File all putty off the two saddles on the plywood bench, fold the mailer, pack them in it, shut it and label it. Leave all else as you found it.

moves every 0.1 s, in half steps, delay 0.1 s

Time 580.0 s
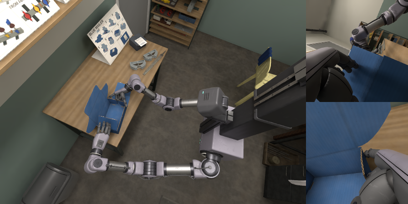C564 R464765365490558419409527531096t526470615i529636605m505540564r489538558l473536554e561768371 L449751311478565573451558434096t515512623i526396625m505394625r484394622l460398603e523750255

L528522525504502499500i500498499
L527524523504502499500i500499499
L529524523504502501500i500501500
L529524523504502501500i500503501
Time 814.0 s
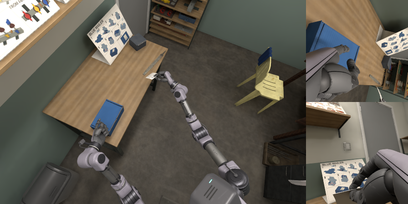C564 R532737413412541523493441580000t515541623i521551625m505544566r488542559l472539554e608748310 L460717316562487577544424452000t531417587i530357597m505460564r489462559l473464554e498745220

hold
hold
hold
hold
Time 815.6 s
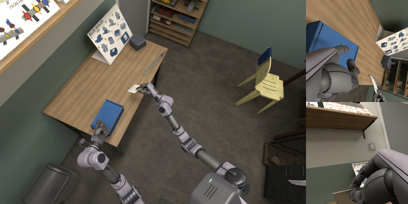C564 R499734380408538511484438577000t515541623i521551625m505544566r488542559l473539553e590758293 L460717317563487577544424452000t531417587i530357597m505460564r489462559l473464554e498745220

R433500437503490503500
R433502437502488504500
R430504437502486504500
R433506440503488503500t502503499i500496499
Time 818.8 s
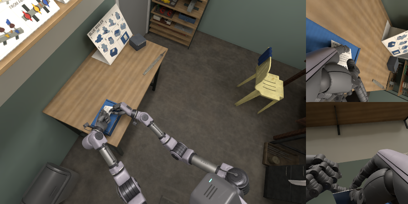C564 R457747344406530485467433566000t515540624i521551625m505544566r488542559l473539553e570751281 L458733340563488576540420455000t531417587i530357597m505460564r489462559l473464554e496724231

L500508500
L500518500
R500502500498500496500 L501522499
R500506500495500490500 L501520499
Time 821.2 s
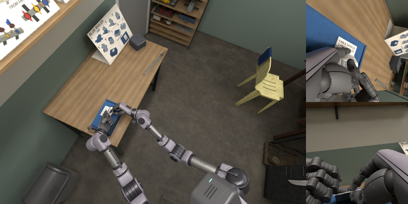C564 R458750344413545482457444570000t514540624i521551625m505544566r488542559l473539553e568750278 L462738338563489577541421454000t531417587i530360601m505460564r489462559l473464554e500733230

Rt500499500i500501500
hold
R504500498t500499500i500502500 Li501495494
R514498497t500498500i500502500 L499502499i501495494
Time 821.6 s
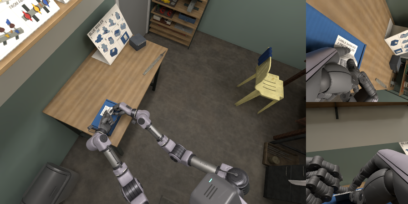C564 R458750344413545482457444570000t514539624i521552625m505544566r488542559l473539553e568750278 L462738338564488576541421454000t531417587i530359600m505460564r489462559l473464554e500733230

R522498494t500494500i500506500
R525498493t501490500i501509500m500500504r500499503l500499503 Li501495494
R525498493t502489500i501508500m500500506r500499505l500499504
R524498495m500500506r500499505l500499505 Li501495494
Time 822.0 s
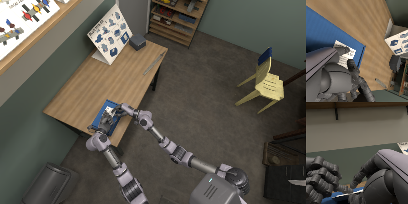C564 R462750342413545483457444570005t514532624i521559625m505544568r489541561l473538555e570754276 L462738338564488576541421454000t531417587i530357598m505460564r489462559l473464554e500733230

R534494502t500499500m500500504r500499504 Li501495494
R557480515t500503500i500501500l500500502
R574470523l500500501
R577470526
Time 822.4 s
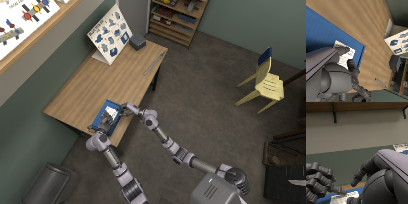C564 R472746344413545483457444571009t515529624i522562625m505544574r489540565l473538559e574759275 L462738338564488576541421454000t531417587i530357597m505460564r489462559l473464554e500733230

R559476519
R526490508
Rm500500501
hold
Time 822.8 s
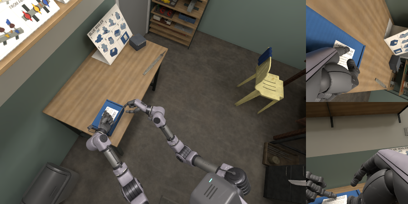C564 R482742348413545483457444570008t515530624i522562625m505544574r489540566l473538559e581763279 L462738338564488576541421454000t531417587i530357597m505460564r489462559l473464554e500733230

hold
hold
hold
R500498500
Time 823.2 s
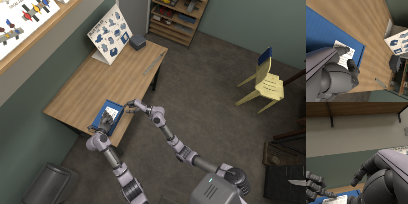C564 R482743348413545482457444570008t515530624i522562625m505544575r489540566l473538559e581763279 L462738338564488576541421454000t531417587i530357598m505460564r489462559l473464554e500733230

hold
hold
hold
L496506499
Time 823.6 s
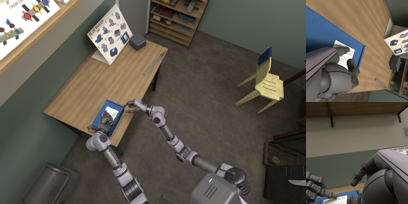C564 R482742348413545482457444570008t515530624i522562625m505544575r489540566l473538559e581763279 L462738338564488576541421454000t531417587i530357598m505460564r489462559l473464554e500733230

L493504499
L490504499
L489506498
L489506498
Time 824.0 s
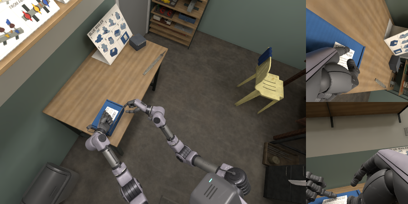C564 R482742348413545482457444570008t515530624i522562625m505544575r489540566l473538559e581763279 L461738339564488576540421454000t531417587i530357598m505460564r489462559l473464554e499731230

L491504497
L493504496
Li501495493
hold
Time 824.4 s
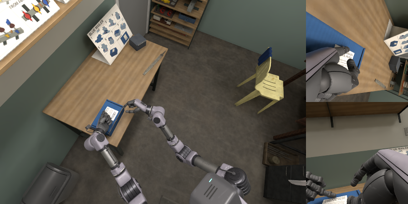C564 R482742348413545482457444570008t515530624i522562625m505544575r489540566l473538559e581763279 L459738338564488576540421454000t531417587i530356597m505460564r489462559l473464554e497729230

hold
R517488511t500495500i501505500 L507508498
R535476521t500492500i501509500 L517508497
R543472527t500489500i501511500 L525510493i501496493
R545474525t500489500i501511500 L528512491i501496493
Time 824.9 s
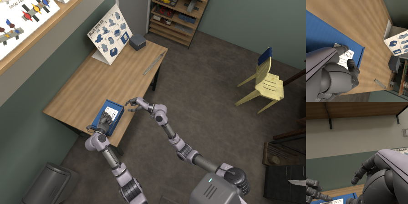C564 R486739351413545482457444570017t515524624i522569625m505544575r489540566l473538559e584763281 L461737338564488576541422454000t531417587i531354593m505460564r489462559l473464554e499732230

R543474524t500489500i501511500 L528512491i501496493
R542472525t500489500i501511500 L528512491i501496493
R542472525t500489500i501511500 L527512489
R540476521 L528514488i501496493
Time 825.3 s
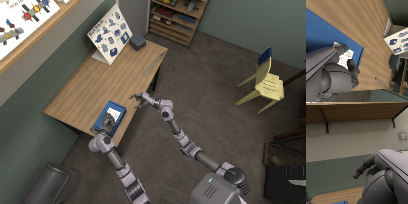C564 R496732357413545482457444570038t515511624i524583625m505544575r489540566l473538559e590762288 L466737337563489577543422454000t531417587i531353593m505460564r489462559l473464554e503739229

R526486510 L529514489
R511496502 L528514488
L528514488
L528516488i501496493
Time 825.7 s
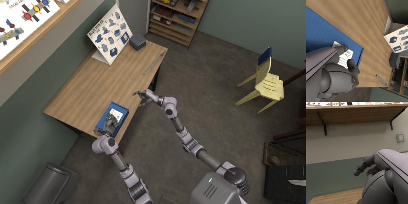C564 R500729360413545482457444570046t515505624i524588625m505544575r489540566l473538559e594761292 L470738335563489577543423453000t531417587i531353592m505460564r489462559l473464554e508744228

L528516488
L528516488
L529516489
L528516488
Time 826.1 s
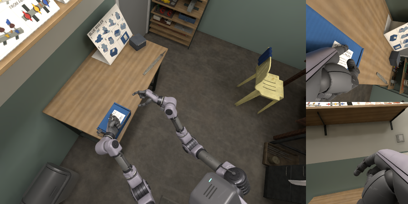C564 R500729360413545482457444570046t515505624i524588625m505544575r489540566l473538559e594761292 L475738333563489577544423453000t531417587i531353592m505460564r489462559l473464554e512749227

L522516491
hold
hold
L506516497494500489500
hold
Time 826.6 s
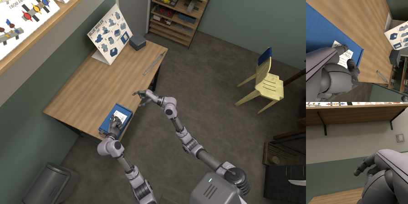C564 R500730359413545482457444570046t515505624i524588625m505544575r489540566l473538559e594761292 L477738332564489576544423453000t531417587i531353592m505460564r489462559l473464554e514751227

hold
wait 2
R504504498
R506504497
Li501496493
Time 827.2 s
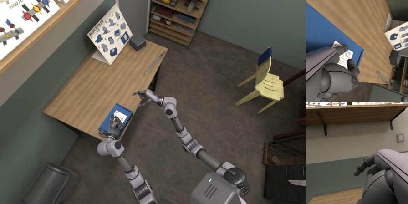C564 R500730360413545482457444570046t515505624i524588625m505544575r489540566l473538559e594761292 L477738332563489577544423453000t531417587i531353593m505460564r489462559l473464554e515751227

hold
hold
L496516502
L486516506
L476514511i501496493
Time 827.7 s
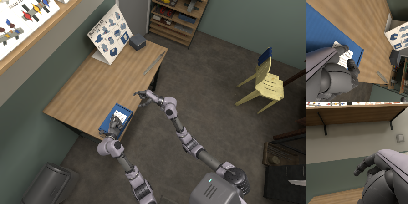C564 R500730359413545482457444570046t515505624i524588625m505544575r489540566l473538559e594762292 L477738332563489577543423454000t531417587i531354594m505460564r489462559l473464554e514750227

L474514514i501495493
L473512511i501495494
L471512508i501495494
L472510509i501495494
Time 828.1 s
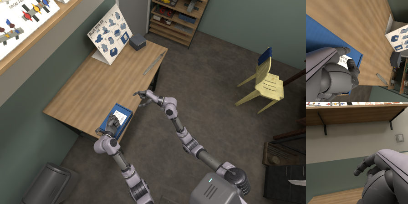C564 R500730359413545483457444570046t515505624i524588625m505544575r489540566l473538559e594762292 L472738335563489577542421454000t531417587i530359600m505460564r489462559l473464554e509745228

L472508509i501495494
L471508508i501495494
L469506510i501495494
L473502511i501496493
